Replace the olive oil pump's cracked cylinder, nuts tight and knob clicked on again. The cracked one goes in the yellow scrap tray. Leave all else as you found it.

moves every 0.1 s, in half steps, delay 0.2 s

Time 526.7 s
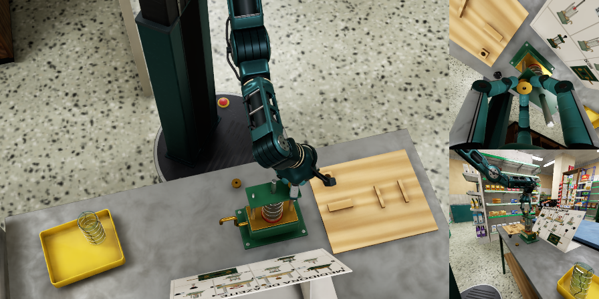C561 R533860426500600499417499444026t500479651i518510652m481511652e508790479

Rt500508497i487493494m513493494
R499498501500498500500t500513494i483490490m517490491
R500498500499518501500i483490490m517490491
R500498500499554501500
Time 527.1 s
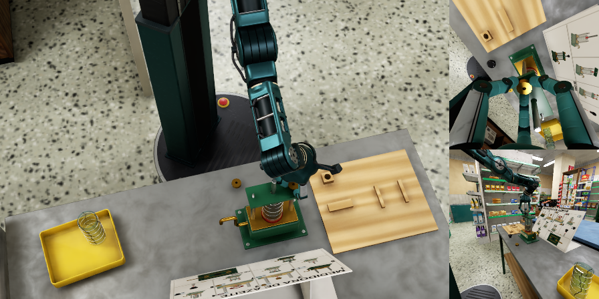C561 R533860426500600500433500426023t500481651i517510652m482510651e510783475

R499498501500584500500t500507497i487493493m514492493
R499498501499600499500
R500498503499610499500t500508496i486492492m515491492
R500498503500614500500t500510496i484491491m517490491
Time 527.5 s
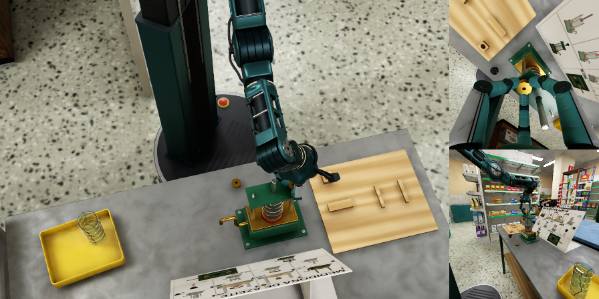C561 R533860426499600500408499460021t500482650i516509651m483510651e506797486

R500498503500608500500t500507497i488493494m513493494
R502498504499568499500t500502499i496498498m504498498
R502498504497518500500t500499500i501500500m499500500
R500498503499458501500t500499500
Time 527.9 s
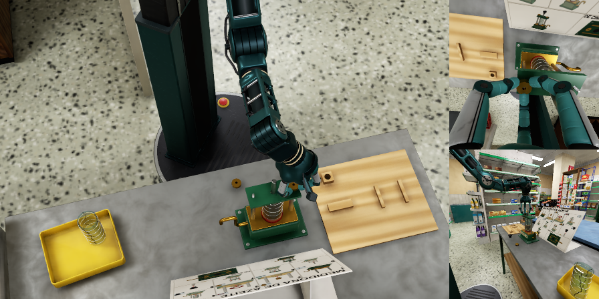C561 R533860426500600501406499534022t500482651i516509651m483510651e505807497

R500500503500412500500
R500500500500390500500
R501500499500388500500
R501500499500394500500
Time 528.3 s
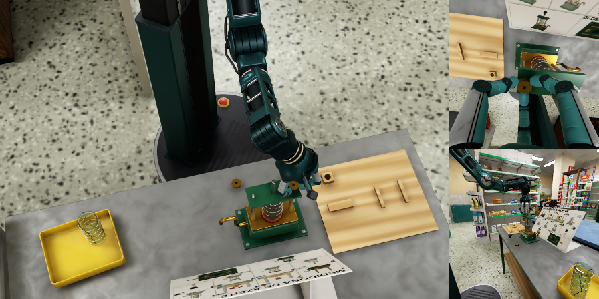C561 R533860427500600500400500498025t500480651i518511652m482510651e506801490

R501500499500402500500i498499499
R501498501503428500500t500502499i495497498m505497498
R501496501503466500500t500508497i488493494m512493494
R500498500500492500500t500512495i483490491m518489491
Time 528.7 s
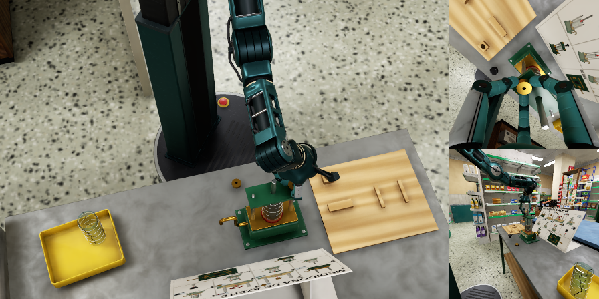C561 R533861426500600499427499431025t500480651i517510651m481511652e510785477

R500498500t500506497i489493494m512493494
R500498500499518501500t500506498
R501498499500554500500
R500498500500582500500
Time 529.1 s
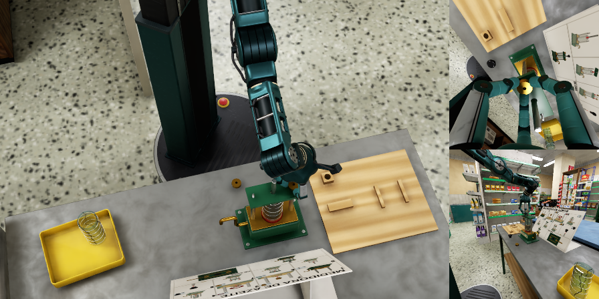C561 R533860426500600500433500426022t500482650i516510651m483510651e510784476

R500498500499600499500
R500498500499610499500t500508496i487493493m513493493
R499498501500616500500t500509495i485492492m515492492
R499498501500608500500t500507497i488493494m512493494
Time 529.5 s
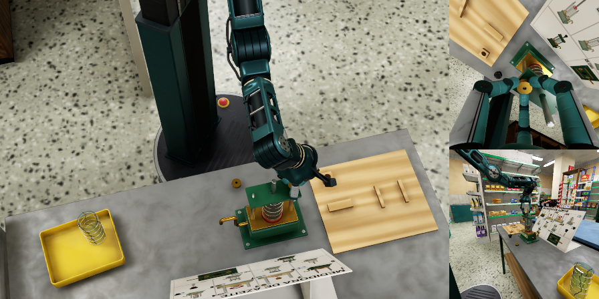C561 R533860426499600500405500468022t500482651i516510651m482510651e506797486

R501498501500568500500t500502499i496498498m504498498
R500498503499516501500t500499500i501500500m499500500
R500498503499456501500m499501500
R499500501500412500500t500499500
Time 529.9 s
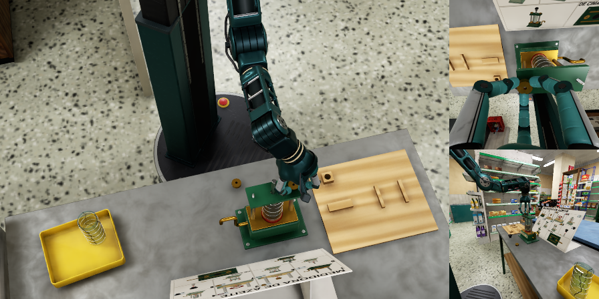C561 R533860426500600501407500538022t500482651i517510651m483510651e505807497

R499500499500392500500
R501500499500388500500
R501500501503394500500t500501500
R500500500503402500500
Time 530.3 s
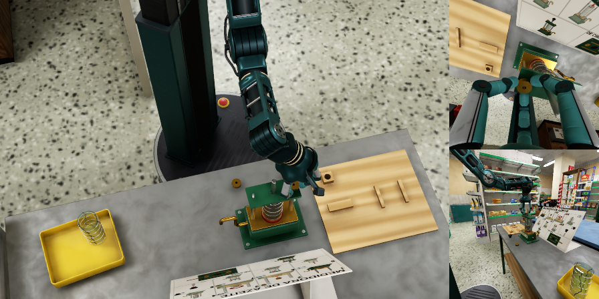C561 R533860426500600499402499478026t500479651i518510651m481511651e506798486

R500498500500428500500t500497502i501501501m499501501
R501496501500466500500t500503499i494497498m506497498
R500498503t500509496i487493494m513492494
R500498503500498500500t500513494i483490491m518490491
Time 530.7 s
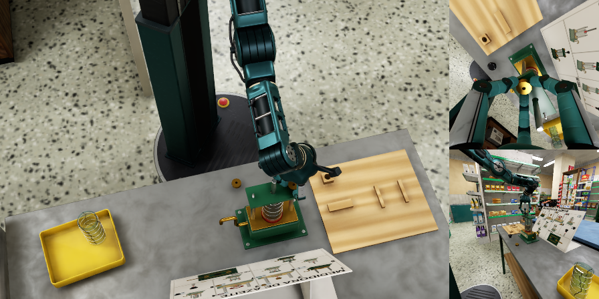C561 R533860426500600500430500428026t500479651i518510652m481511652e510785476

R500500500500518500500t500512495i483490491m517490491
R500500500500554500500
R499498501500584500500t500510495
R499498501500600500500
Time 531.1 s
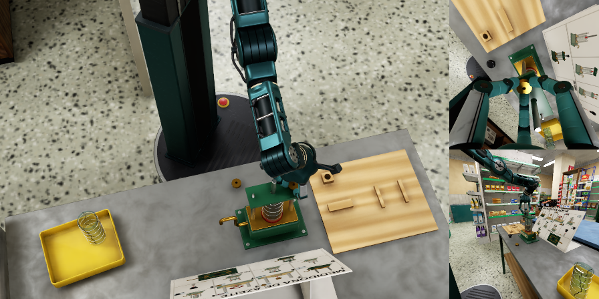C561 R533860426500600500427500432021t500482651i516509651m483510651e509789479

R500500503500610500500
R500500503500614500500
R500498503499608499500
R502498504499570499500
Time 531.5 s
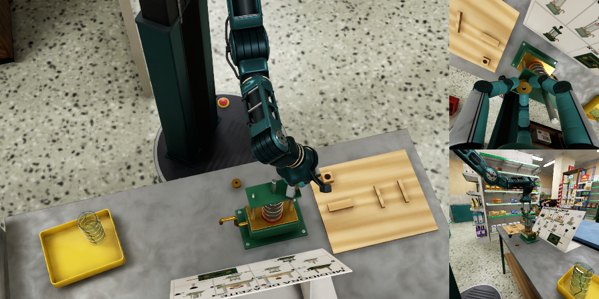C561 R533860426499600500401499488021t500482651i516509651m483510651e506801489

hold
hold
hold
R500498503500500500500
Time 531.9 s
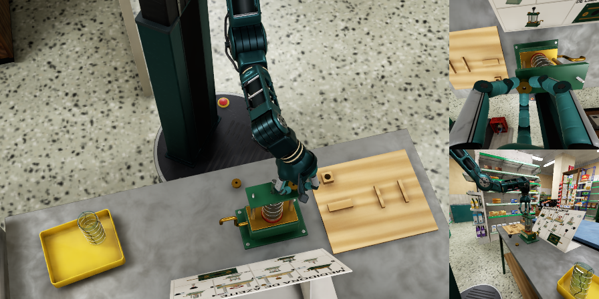C561 R533860426500600500408500539021t500482651i516509651m483510651e505808498

hold
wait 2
R502500504500498500500t500506498i489494495m510494495
R502500504499490501500t500501499i498499499m502499499
R502500504499452501500t500499500i501500500m499500500
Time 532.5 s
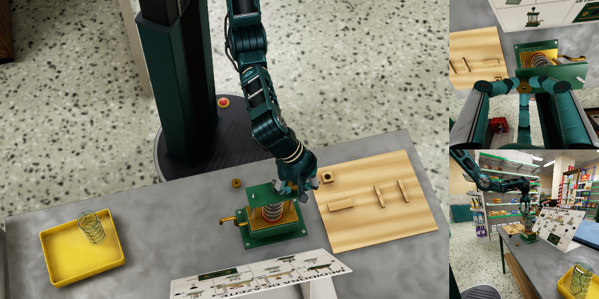C561 R533860426500600500408500539021t500482651i516509651m483510651e505808498

R502500504501412501500t500499500
R500500503501390501500
R500500500500386500500
R501500499501394499500
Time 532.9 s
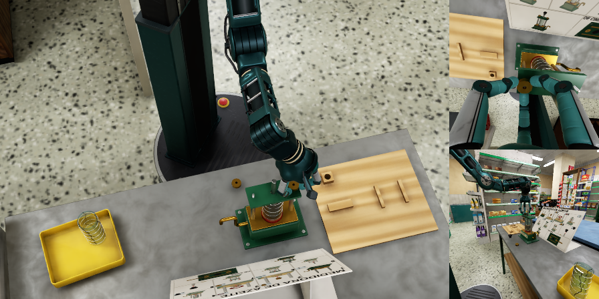C561 R533860427499600500400499498025t500480651i519511652m482510651e506801490

R503498500501404499500
R501498501500428500500t500497501i501500500m502499501
R501498501500466500500t500503499i494497498m505497498
Rt500508497i487493494m512493494
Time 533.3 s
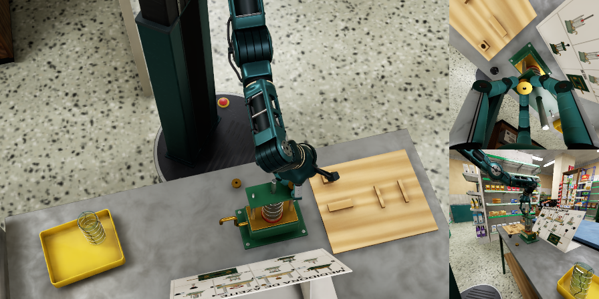C561 R533861426500600500423500437025t500480651i518511652m482511652e509790479

R500498500500498500500t500513494i482490490m517490490
R500498500500518500500t500509496i485491492m515492492
R501498499500556500500t500505498i488493494m511494495
R500498500500588500500t500506498m511494494
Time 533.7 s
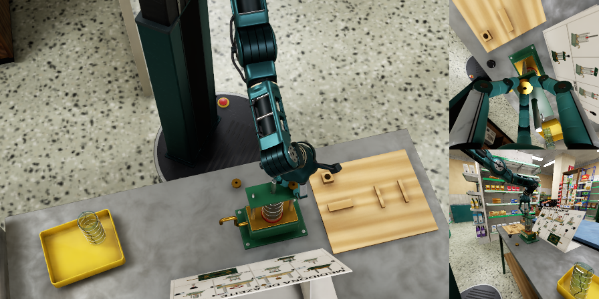C561 R533860427500600500433500426022t500482650i517510652m483510651e509787477

R500498500500604500500t500507497i487493493m513493493
R500498500500612500500t500509496i485491492m515492492
R499498501500614500500t500510495i483490490m516491491
R500498503499604499500t500507497i487493494m512493494
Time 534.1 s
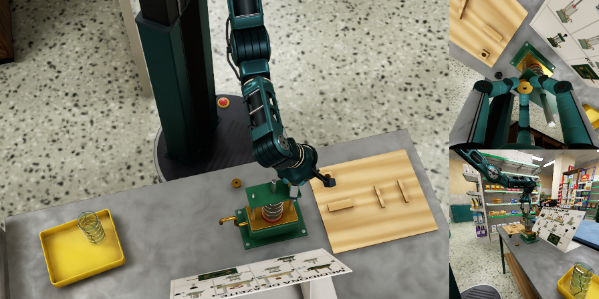C561 R533860426499600500404500471022t500482651i517510652m483510651e506798486

R500498503499562499500t500502499i496498498m503498498
R500498503500512500500t500499500i501500500m499500500
R500500503500454503500t500498500m499501500
R499500501500410503500t500499500
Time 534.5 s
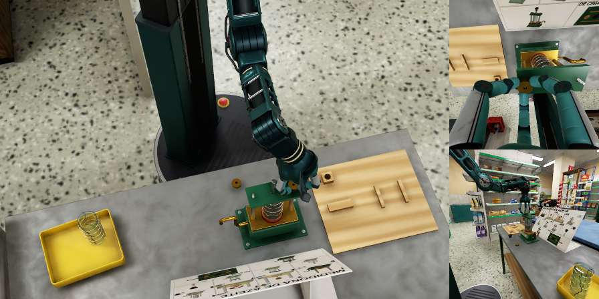C561 R534860426501600500407501538023t500481651i518510652m483510651e505808498

R499500499500388500500
R501500499501386499500
R501500501501396499500
R500498500500404500500t500497501i501500500m498501501
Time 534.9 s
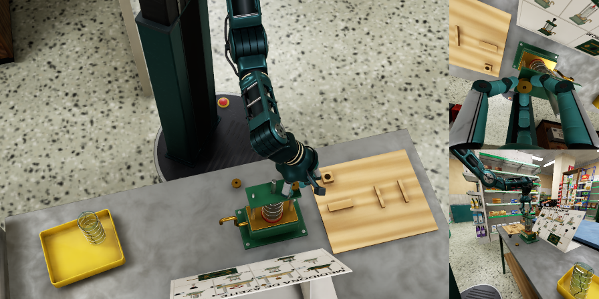C561 R533860426499600499403499475026t500479651i519511652m482510651e507797486

R501498501500432500500t500501500i497498499m503498499
R501498501503468500500t500506498i489494495m510494495
Rt500513495i483490491m517490491
R501498501500500500500t500512495i482490491m517490491
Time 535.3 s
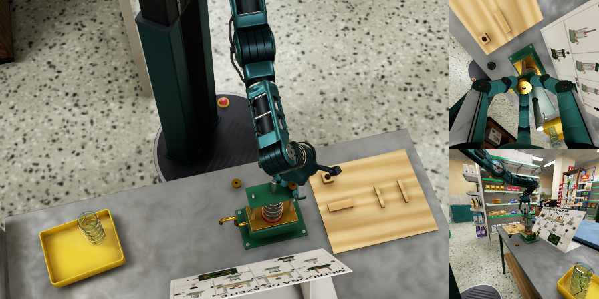C561 R533860426500600499431500428027t500478652i519511652m481511652e510786477

R500498500499524501500t500510495i483490491
R499498501499560501500
R499498501500590500500m517490491
R499498501499604499500
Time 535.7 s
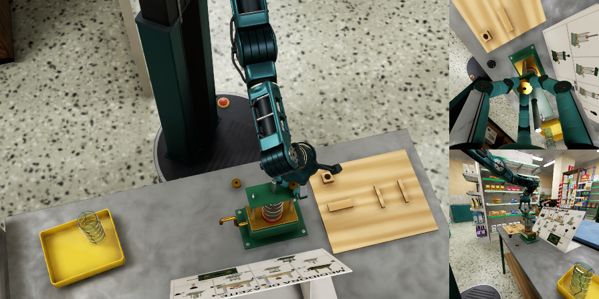C561 R533861426499600500425500434021t500482651i516509651m483510651e508790480

R500498503499612499500
R500498503500616500500
R500498503500602500500t500506497i489494494m511494494
R502498504499558499500t500502499i497498499m503499499
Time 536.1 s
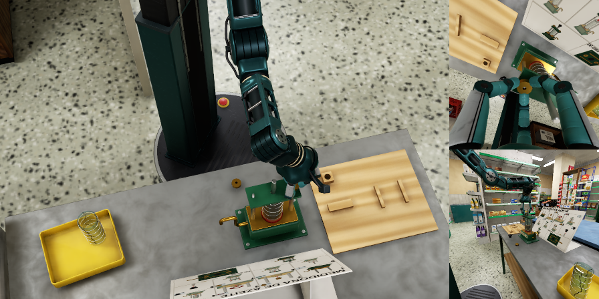C561 R533860426499600500400499492021t500482650i517510651m483510651e506802490

R502498504499506499500t500499500i501500500m499500500
R500500503500448500500
R499500501499408501500
R499500501500388500500
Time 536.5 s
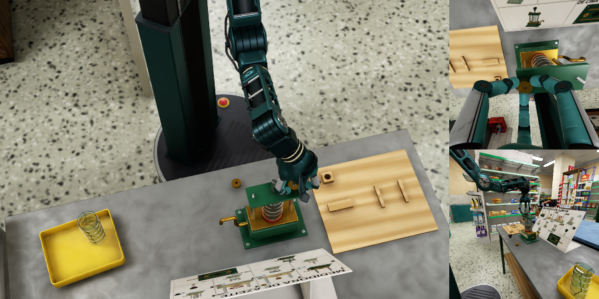C561 R533860426500600500406500535024t500481651i518511652m482510652e505807497

R500500500500388500500
R501498499501396499500
R503500500501406501500t500497501i501500500m499501501
R501498501500434500500t500498501i499500500
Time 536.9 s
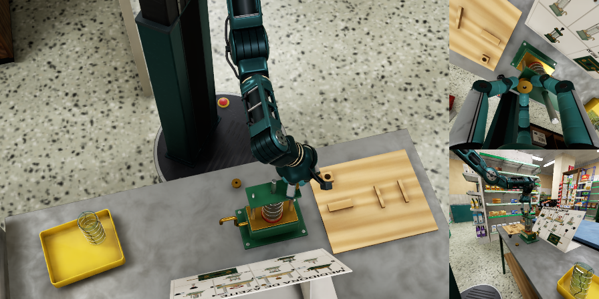C561 R533860426500600499407499464025t500480651i519511652m482510651e506797486

Rt500504499i492495497m507496497
Rt500511496i485491493m515491493
Rt500513494i482490490m519489490
R500498500501526501500t500507497i486492493m514492493
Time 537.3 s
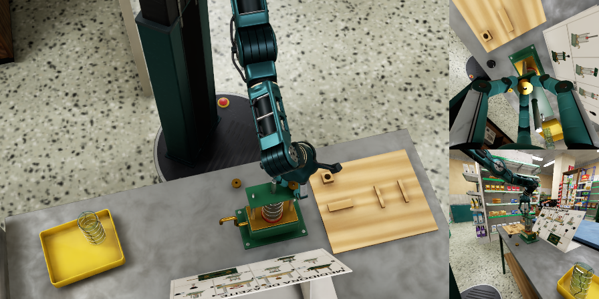C561 R534860427500600499434500425026t500479651i518510652m481511652e510785476

R500498500500562500500t500505498i488493494m511494494
R500498500500588500500
R500498500500602500500m512493494
R499500501500610500500t500508497i486492493m514492493
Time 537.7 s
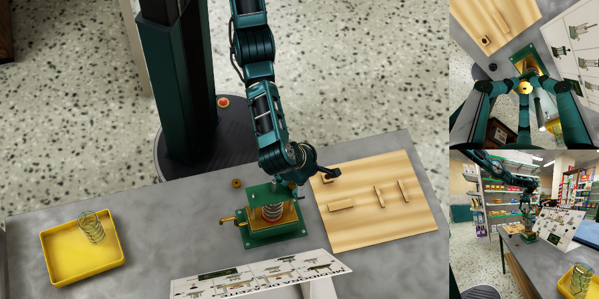C561 R533861426499600500420500441022t500482651i517510651m483510652e508791480

R499500501499614499500t500509495i484491491m515491491
R500498503499600499500t500506497i489494495m510494495
R500498503500558500500t500501499i497499499m502499499
R500498503500506500500t500499500i501500500m499501500
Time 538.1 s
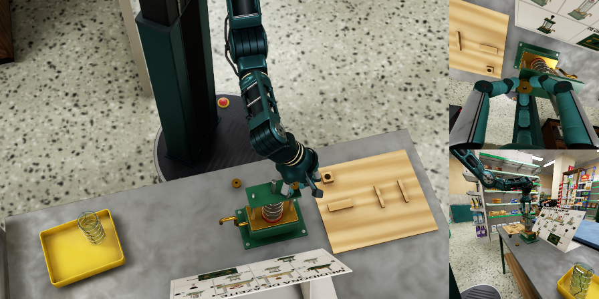C561 R533861426500600500401500514022t500482651i517510651m483510651e505805494

R500500503499448501500t500498500m498501500
R499500501499406501500t500499500
R500500500500388500500
R501500499503388500500
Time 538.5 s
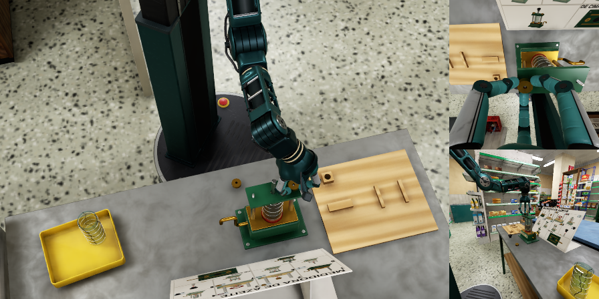C561 R533860427500600499401500515026t500480651i519511652m482511652e505804493

R500500500501396501500
R500498500500406500500t500497502i500500501m499500501
R501498501501434499500t500497501i500500501
Rt500504499i492496497m507496497
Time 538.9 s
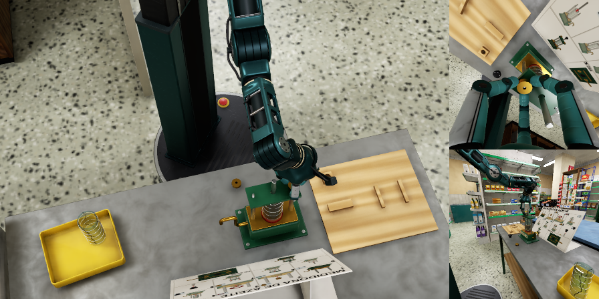C561 R533861426499600500415499448026t500480651i519511652m481511652e508793482

Rt500512495i484491492m515491492
Rt500515494i481489489m519489490
R500498500500526500500t500511495
R499498501499562501500
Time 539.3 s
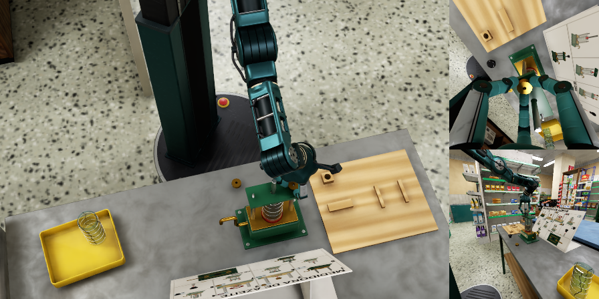C561 R533861426500600500433500425023t500481651i517510652m482510651e510784476

R499498501499588501500
R499498501500602500500
R500498503499612499500
R499498504499616499500
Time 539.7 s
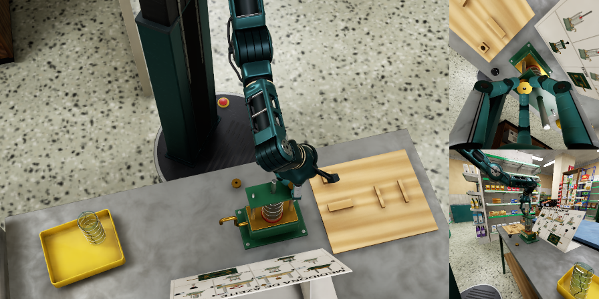C561 R533861426499600500411499455021t500482651i516509651m483510651e507794483

R500498503499602499500
R502498504499560499500
hold
hold
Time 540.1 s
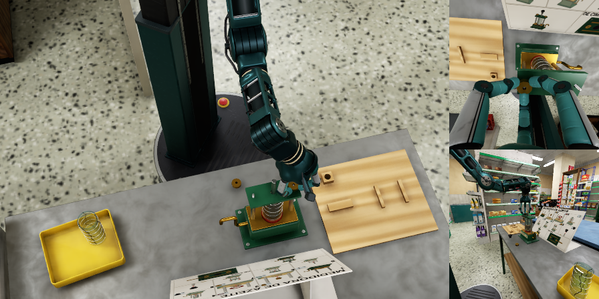C561 R533861426500600500407500536021t500482651i516509652m483510651e505808498

R500498503500500500500
hold
hold
hold
hold
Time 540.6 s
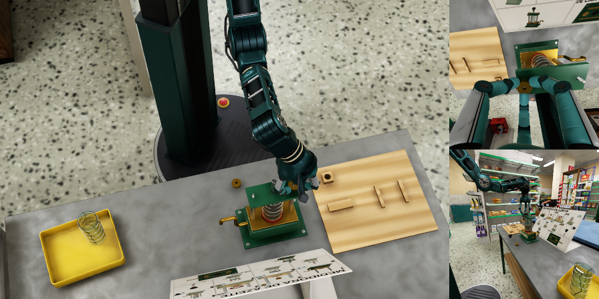C561 R533861426500600500408501539021t500482651i516509652m483510651e505808498

Rt500505498i491495496m509495496
R500498506501490501500t500499500i499500500m501500500
R500498506501452501500i501500500m499500500
R499500504501412501500t500499500m499501500
R499500501500390500500i499500499
R500500500500386500500
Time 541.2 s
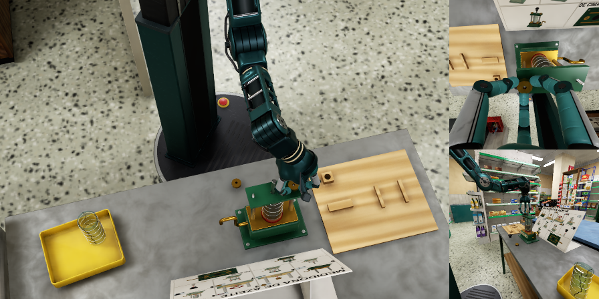C561 R533860427500600500402500518025t500480651i519511653m483510652e505804493

R501500499501392499500t500501499
R503500500501400499500t500498501i499500500m499501501
R501496501500430500500
R500496503500468500500t500504499i493496497m507496497
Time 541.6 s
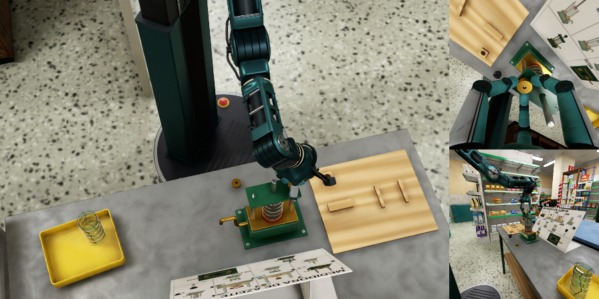C561 R533861426500600500413500450026t500479651i519511652m482511652e507794483

Rt500511495i486492492m515491492
Rt500514493i481489489m519489489
R500500500500524500500t500510495m517490490
R501498499500560500500
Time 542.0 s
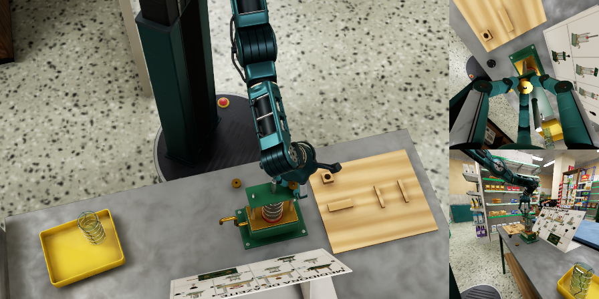C561 R533861427500600500433500425022t500482650i518510652m483510651e510785476

R500498500500588500500i483490491
R500498500500604500500
R500498500500612500500m516491491
R499498501499616501500
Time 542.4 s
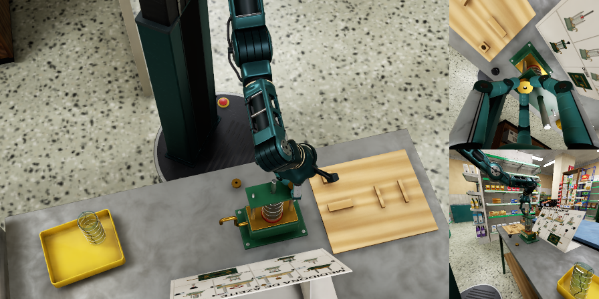C561 R533861427500600500411500454021t500483650i517510651m484509651e507794483

R499498501497602500500t500506498i488493495m511494495
R499498501499558499500t500502499i497498499m503499499
R499498501500504500500t500499500i501500500m499500500
R497500503500446500500
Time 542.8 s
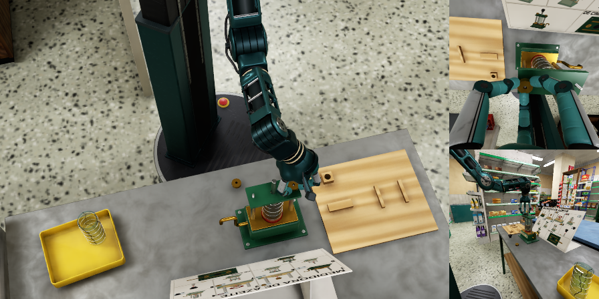C561 R534861426500600500405500531021t500482650i518510652m484509651e505807497

R499500501500408500500
R500500500500390500500
R500500500500388500500
R500500500500394500500t500502499
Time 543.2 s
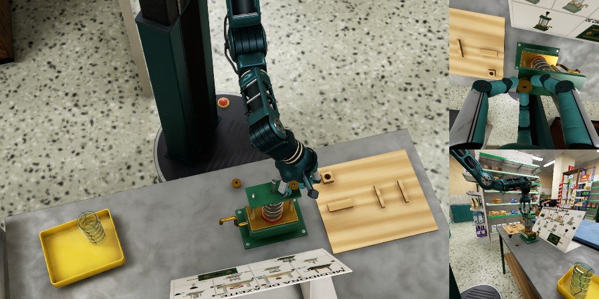C561 R533860427500600500400500504025t500480651i520511652m483510651e505804493

R500498500500402500500t500497501i499500500m498501501
R501498501500436500500t500498501i498499499m502499500
R501498501t500504499i491495496m509495496
R500500500501496501500t500511496i484491492m516491492
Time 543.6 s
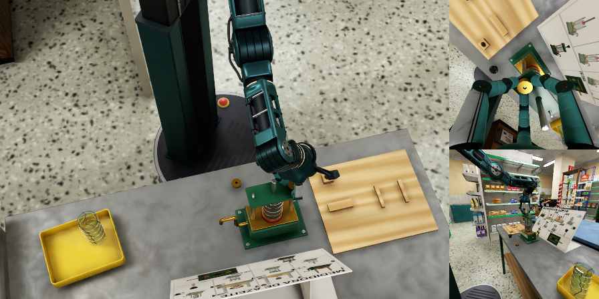C561 R533861427500600499425499434026t500480651i519511652m482510652e509789479

Rt500513494i482490490m517490490
R501498501500530500500t500507497i487492494m512493494
R501498501500568500500t500505498i489493495m511494495
R499498501500594500500m511494494
